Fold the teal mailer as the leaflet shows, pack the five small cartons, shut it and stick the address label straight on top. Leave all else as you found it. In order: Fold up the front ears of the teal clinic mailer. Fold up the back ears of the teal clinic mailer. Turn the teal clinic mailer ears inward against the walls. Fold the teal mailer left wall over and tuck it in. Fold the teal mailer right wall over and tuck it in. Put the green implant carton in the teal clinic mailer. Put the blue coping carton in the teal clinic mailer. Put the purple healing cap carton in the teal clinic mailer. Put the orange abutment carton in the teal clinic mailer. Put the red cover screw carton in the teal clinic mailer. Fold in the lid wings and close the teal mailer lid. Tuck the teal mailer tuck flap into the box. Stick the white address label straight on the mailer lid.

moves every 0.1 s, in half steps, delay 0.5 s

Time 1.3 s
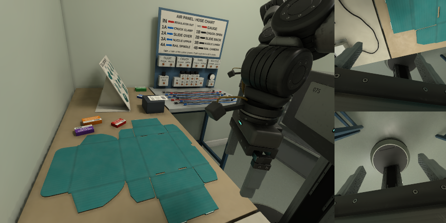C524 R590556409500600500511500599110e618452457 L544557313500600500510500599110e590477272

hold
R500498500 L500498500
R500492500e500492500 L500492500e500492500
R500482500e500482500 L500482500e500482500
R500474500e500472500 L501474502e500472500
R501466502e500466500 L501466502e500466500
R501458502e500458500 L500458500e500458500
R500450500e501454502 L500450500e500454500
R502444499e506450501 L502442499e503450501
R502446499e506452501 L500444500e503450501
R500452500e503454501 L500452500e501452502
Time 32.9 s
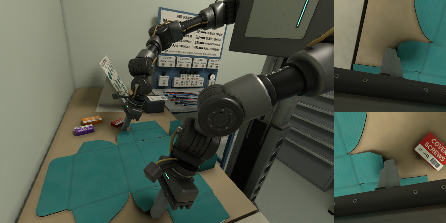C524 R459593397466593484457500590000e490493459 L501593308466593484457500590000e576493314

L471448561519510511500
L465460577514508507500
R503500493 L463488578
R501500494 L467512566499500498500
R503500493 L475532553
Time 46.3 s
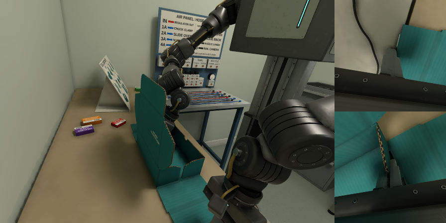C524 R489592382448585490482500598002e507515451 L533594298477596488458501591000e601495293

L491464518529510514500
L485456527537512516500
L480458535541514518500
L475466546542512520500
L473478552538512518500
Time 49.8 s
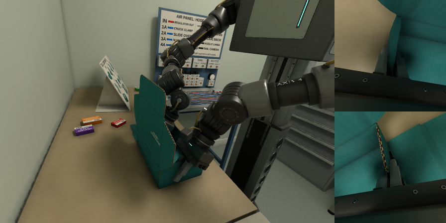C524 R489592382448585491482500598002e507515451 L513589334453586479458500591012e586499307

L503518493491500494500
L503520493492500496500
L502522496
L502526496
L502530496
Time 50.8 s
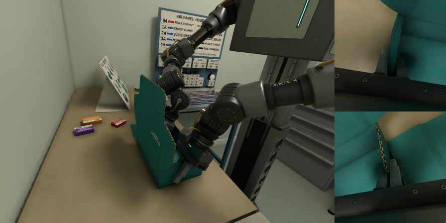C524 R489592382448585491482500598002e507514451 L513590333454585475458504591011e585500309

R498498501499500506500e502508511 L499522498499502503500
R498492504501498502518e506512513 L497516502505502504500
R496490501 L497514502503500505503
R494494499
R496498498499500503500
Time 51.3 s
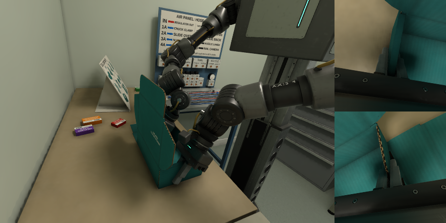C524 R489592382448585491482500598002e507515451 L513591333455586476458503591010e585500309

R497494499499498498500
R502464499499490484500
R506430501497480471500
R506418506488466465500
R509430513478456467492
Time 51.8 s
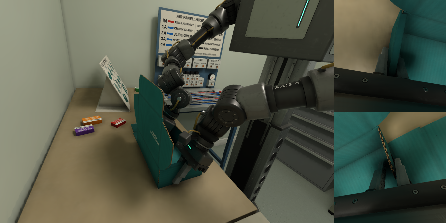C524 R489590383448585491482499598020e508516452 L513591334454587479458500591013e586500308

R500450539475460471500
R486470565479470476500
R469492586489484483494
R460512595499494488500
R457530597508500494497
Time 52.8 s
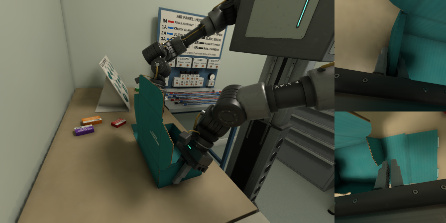C524 R483575406485593467453523586000e500510489 L513591334454587479458500591013e586500308

R485554532524506510500
hold
R497504499
hold
hold
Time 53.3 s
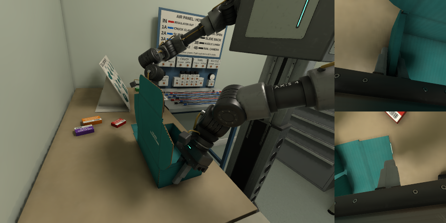C524 R475588425479596484457505590000e501509496 L513591334454587479458500591013e586500308

hold
hold
R497502495
hold
hold
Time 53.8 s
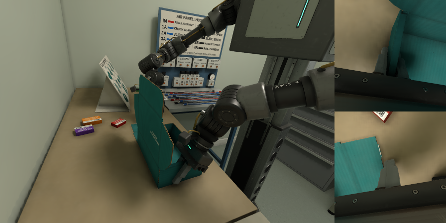C524 R474591427476596489458500591000e502510494 L513591334454587479458500591013e586500308

hold
R497512499
R497520502
R498520501
R499512498
R501506494
R502506489
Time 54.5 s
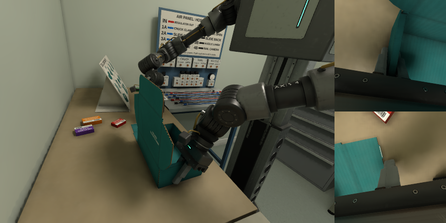C524 R474591426476596489458500591000e502511494 L513591334454587479458500591013e586500308

R505506482
R507506478
R505504479
R503502483
R502494489494498494500
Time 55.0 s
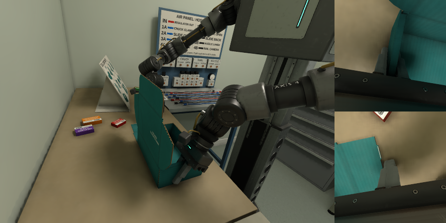C524 R474593426476596489458500591000e502512493 L513591334454586479458500591013e586500308

R501486487487496492500
R502474484479494490500
R505464479469492487500
R510456472463490484500
R515458461459488482500
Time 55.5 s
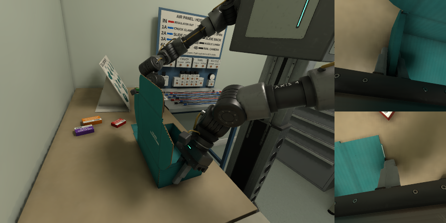C524 R475593425476597490458499591000e502512492 L513591334454587479458500591013e586500308

R520466451459488482500
R522478444462488482500e508502519
R524498445471490486500 L497514499498500504497
R523514448484494491500
R517490454496500498500 L498514501
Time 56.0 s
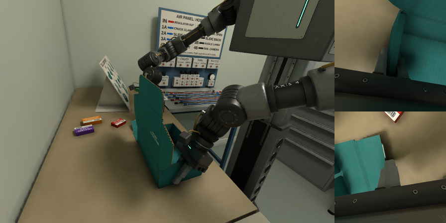C524 R476585422488593466454525585000e503509503 L513591334454586479458500591013e586500308

R519460453505502504500
R524444443512502507500
R527448436517504508520
R524460436520506508500
R523476441521506510540
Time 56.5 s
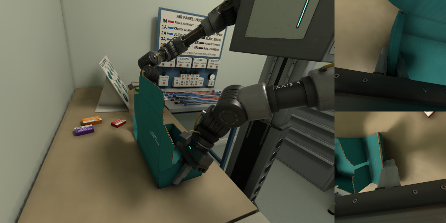C524 R480583412499586448452545576000e504510503 L513591334454586479458500591012e586500308

R521488445522506512500 L497514502499502503500
R520498448522506512523e484482395
R519506453524508510500e486474394
R515514458524508510500e494476395
R510520469524506510500
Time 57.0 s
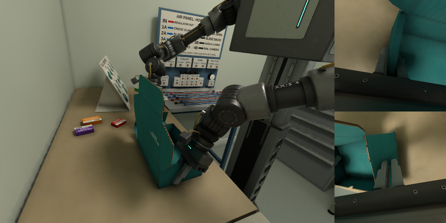C524 R487571397492592461453531583029e498509485 L513591334454586478458500591012e586500308

R507526478522506512500
R501538487513506520500
R494550492503504527500
R488558501496502529500
R483556504490502528500
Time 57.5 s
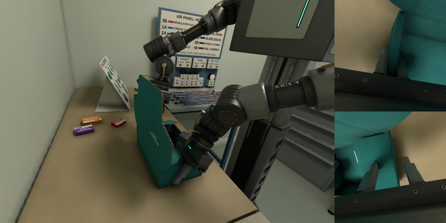C524 R492572387481596479456511589052e497504461 L513591334454586479458500591012e586500308

R484550508488500525500
R483542511490500521468
R488526508
R493516507498500504460
R493508504500500500460 L498514501
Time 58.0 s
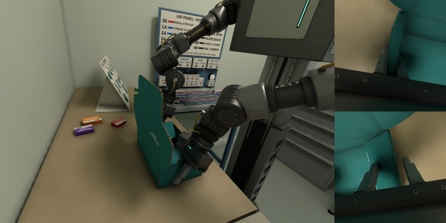C524 R491583385462591483458500591052e501510457 L513591334455586479458500591012e586500308

R490506507501500502500
R490502507
hold
hold
R496504501504500502500
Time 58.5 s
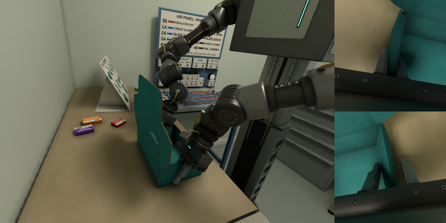C524 R490589386454586478458501591022e501512462 L513591334455587479458500591011e586500309

R496508501507500503497
R495514503508500504497
R493516504511502505500
R495520503
R495522503
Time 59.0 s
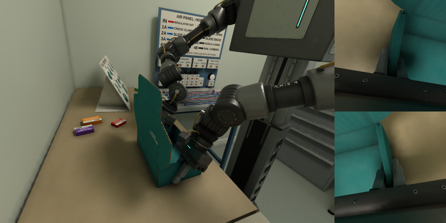C524 R489589387453586478458500591011e501512463 L513591334455587479458500591011e586500308

R497526502506500501510
R497530502
R497534502
R494534502502502503491
hold
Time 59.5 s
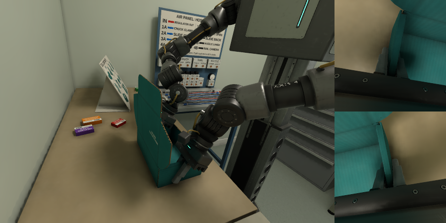C524 R489590387452586481458496591011e502512461 L513591334455587479458500591011e586500309

R494532502502502503500
hold
R492530506
hold
R492530506504504507497
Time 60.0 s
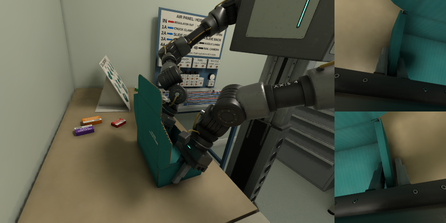C524 R489591387453586482458496590021e503513460 L513591334454587479458500591011e585500309

Re504500488
hold
hold
hold
R492510503502502506500
R494496502
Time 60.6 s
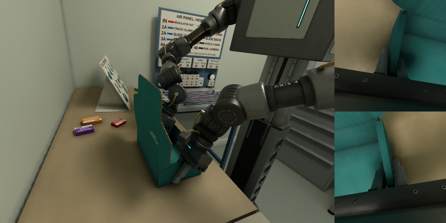C524 R490591387454587481457497590014e502512461 L513591334455587479458500591011e586500309

R492496503504502509500
R494504502507502510500
R496510501
hold
hold
R496502498500500500500 L496502498500500500500
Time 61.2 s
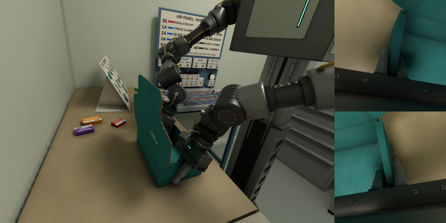C524 R489590387453587482458496591012e502512461 L513591334455587479458500591011e586500308

hold
L496502498
hold
hold
R503498501494502499500
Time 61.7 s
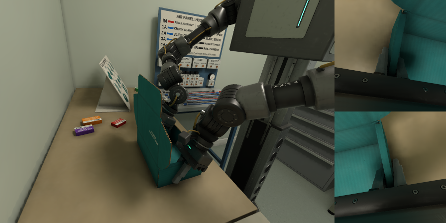C524 R489590387451586484458493591013e503513460 L513591334455587479458500591011e586500309

R504494499489502498500
R504496499490500500500
hold
R502500499498500501500
R500500500
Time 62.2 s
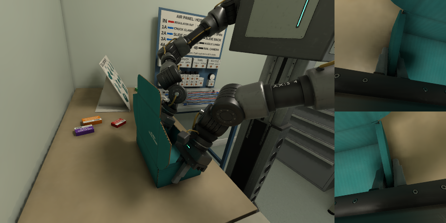C524 R489590387452586484458494591013e503512460 L513591334455587479458500591011e586500309

hold
R500502500500500500496
hold
R500500500
hold
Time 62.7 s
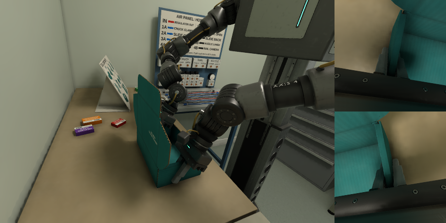C524 R489589387452585479458499591012e502512463 L513591334455587480458500591011e586500309

hold
R500502500500500500497
hold
hold
R498502501504500502500
R498504504507500503500
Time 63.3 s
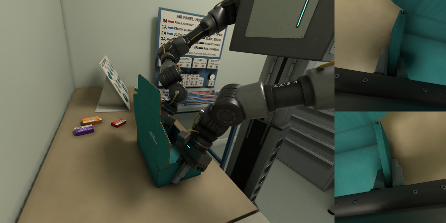C524 R489590387453585479458500591009e502512463 L513591334455587479458500591011e586500309

R497510507509500503500
R496514508511502505500
R496516508
R496520508509502503509
R496526508
R496532508
R496532505
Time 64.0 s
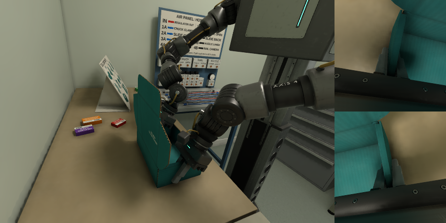C524 R489590387452585480458498591009e502512462 L513591334455587479458500591011e586500309

R496534505
hold
hold
R493530504
hold
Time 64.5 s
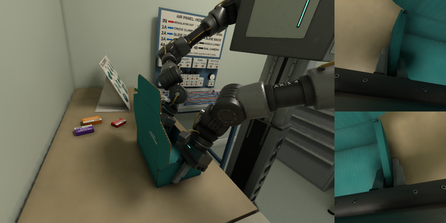C524 R489591387452586482458495591012e503513461 L513591334455587479458500591011e586500309

hold
R496516501496500505500 L497506499499500503500
R499504498492500503531e489490512 L499506503498500504531
R498502497491500504500 L501506502496500505500
hold
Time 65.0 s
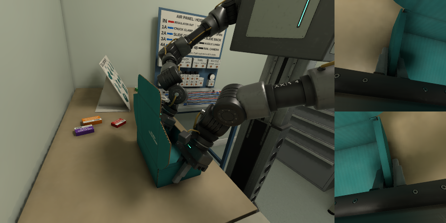C524 R490591387453587483458495591011e503513461 L513591334455587479458500591011e586500309

R497504499
hold
R500506500499500503500
R503500501500496500500 L501500502500506500500
R514466503500476493500 L513466508504524495500
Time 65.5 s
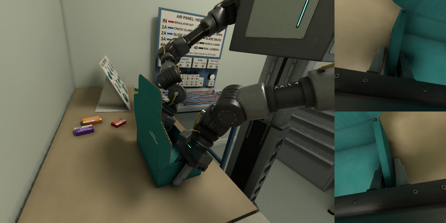C524 R490591387454586479459500591033e502512462 L513591334453586478458500591041e586500308

R527426511503454486500e460456541 L528426513509546489503e516434438
R522396529506442484500e446432549 L539396505510562486500e522404425
R511398553513444487500e447422550 L552394491506568484500
R492432588512466489500 L573418475506566491500
R475466613510486493538 L592442462509564499500
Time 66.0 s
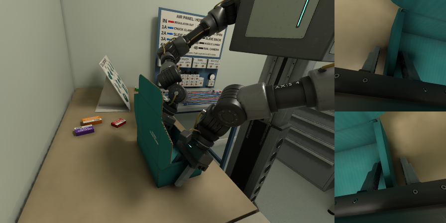C524 R491587388459588476450501587042e501511464 L515587335454587484467499594042e587499306

R467492631507502496500 L610462455513560505500
R467498631503506498500 L614464454514558510500
R469500632502508496500 L620468453517558510500
R467500631502508496500 L618468454517558510500
R465502634503510498500e527456622 L618470454516558509500e615458470
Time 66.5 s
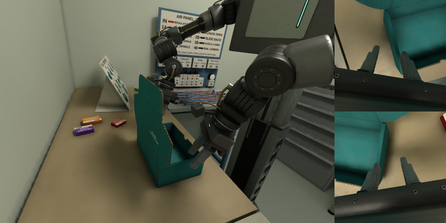C524 R491570403475593472426501568043e491496481 L529568332460591511515495599045e600479287

R464502633503510498500e532452616 L611470457514554510500
R466502632503508498500e538450610 L574478470510536508500
R467502631501508497500e545450602
R466502632502508499500e545446592 L504498499502504499500
R463502631502510499500 L498500501
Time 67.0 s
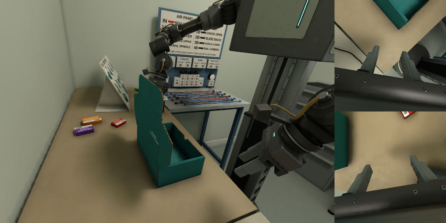C524 R483570435476594476431501572080e495489512 L557560320465585540560487579045e632471274

R465502630503510498500
R467502631502508496500
R467500631503508498500
R467500631502508499500
R469502629502508499500
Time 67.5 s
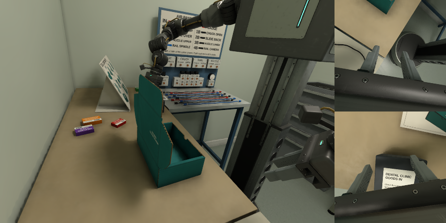C524 R474571471476595480437501578080e505476536 L566558316470582549572486568045e640467272

R467502633503510498500
R466502632503510498500
R466500632503510498500
R467500631503508498500
R467500631503508498500
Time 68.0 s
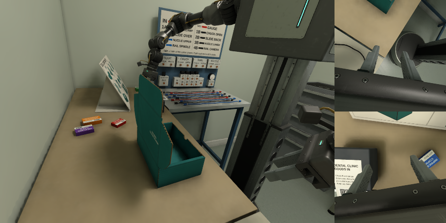C524 R467571503476596483443500582080e515465548 L567558316470582549572486568045e640467272

R467502631502508499500
R468510628502510499500
R475542602502508499500
R482570570
R490558536502502499500
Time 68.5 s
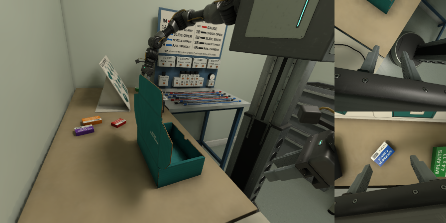C524 R459571532477597487449500586080e518460552 L567558316470582549572486568045e640467272

R496528512
hold
hold
R502498499
hold
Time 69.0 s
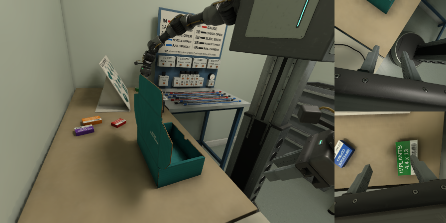C524 R454581554478597488453500588080e515471547 L566558316470582549572486568045e640467272

hold
R499500503 L500500500
L503500501
hold
hold
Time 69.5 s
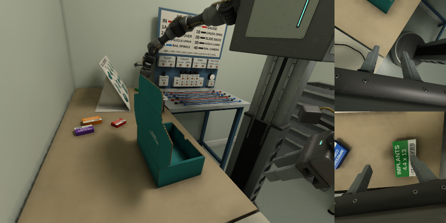C524 R454581554478597489453500588080e515471547 L567558316470582549572486568045e640467272

hold
hold
B504500497
B517500487
B532499475
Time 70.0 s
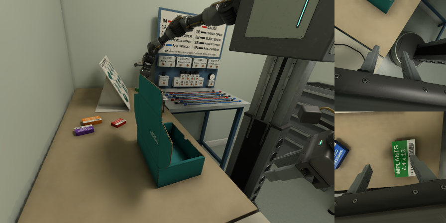C524 R454581555478597489453500588080e515471547 L567558316470582549572486568045e640467272

R494504499 B542499467
L485506496 B543499467
B533499475
B517500486
R511494505 L518492505
hold
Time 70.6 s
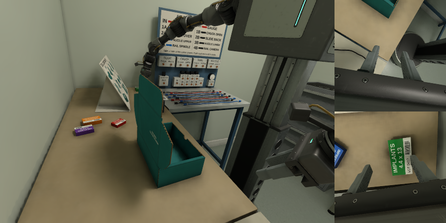C524 R454580559477597490458499591080e513471548 L555557315472582550575487565045e621467266

hold
hold
hold
hold
hold
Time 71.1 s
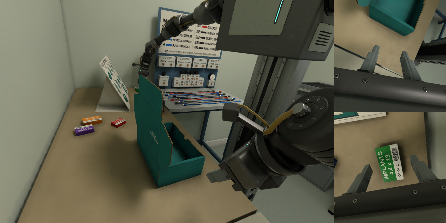C524 R451581563477597491463500593080e511472548 L538558314475582552579486560045e605467262

hold
hold
hold
R498518479
R501536466499500498500
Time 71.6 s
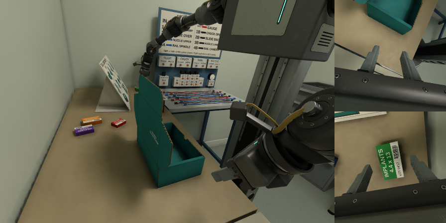C524 R450582562477597491463500593080e511472548 L537558313476582552579486560045e606467262

R506550469
R505550489
R503544498
R504542495499500498466
hold
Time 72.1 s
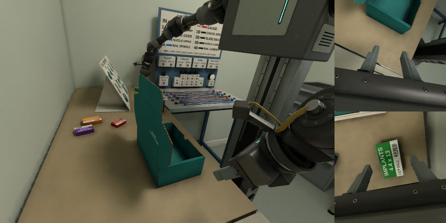C524 R451583560477597491463500593080e510473548 L537558313475582552579486560045e606467262

R504540495
hold
hold
hold
hold
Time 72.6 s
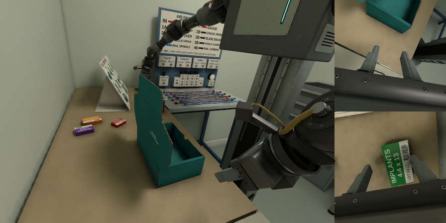C524 R451588559474597495464495593073e509478546 L539558312475582552579486560045e606467262

hold
R510540479489498491506
hold
R508540480487498492500
hold
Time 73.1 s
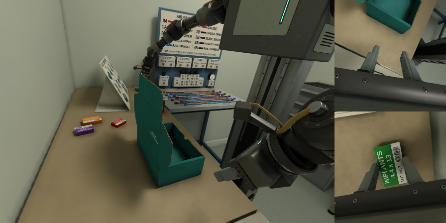C524 R450588560474596496464494593050e510478546 L538558313475582552579486560045e606467262

hold
hold
hold
hold
hold
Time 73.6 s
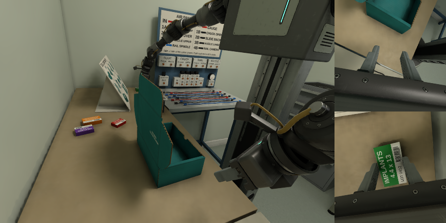C524 R450588560474597496464494593050e510478546 L538558313475582552579486560045e606467262

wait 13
R508540483
hold
hold
hold
hold
hold
hold
hold
